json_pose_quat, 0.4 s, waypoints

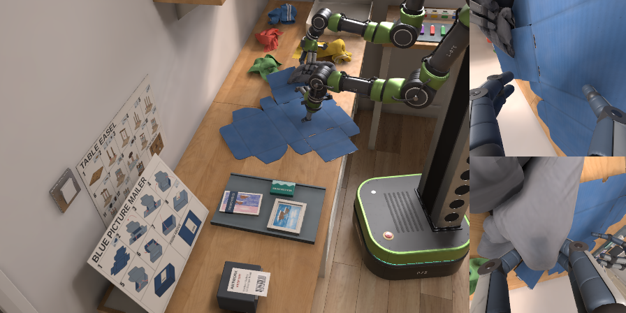R 468 -361 91, 20 48 -85, -36 84 39, 9, tips 0 -30 144, 12 -4 144, -12 -3 146. L 520 -135 80, 25 -71 -66, -5 67 -74, 109, tips 0 65 145, 12 -60 146, -12 -61 147. Base. Camera 735 1314 1221, 4 -72 -70, -99 3 -10
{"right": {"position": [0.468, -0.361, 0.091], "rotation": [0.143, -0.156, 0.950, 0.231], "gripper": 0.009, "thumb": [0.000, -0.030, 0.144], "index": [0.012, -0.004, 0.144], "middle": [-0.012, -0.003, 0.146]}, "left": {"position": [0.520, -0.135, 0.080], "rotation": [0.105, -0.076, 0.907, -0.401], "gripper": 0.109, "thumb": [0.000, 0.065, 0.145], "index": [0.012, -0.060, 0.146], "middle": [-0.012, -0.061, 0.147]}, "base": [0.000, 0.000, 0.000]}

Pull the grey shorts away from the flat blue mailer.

{"right": {"position": [0.467, -0.360, 0.091], "gripper": 0.000, "thumb": [0.000, -0.012, 0.139], "index": [0.012, -0.017, 0.137], "middle": [-0.012, -0.017, 0.137]}, "left": {"position": [0.521, -0.165, 0.078], "rotation": [0.195, 0.013, 0.917, -0.347], "gripper": 0.091, "thumb": [0.000, 0.055, 0.145], "index": [0.012, -0.050, 0.146], "middle": [-0.012, -0.053, 0.146]}}
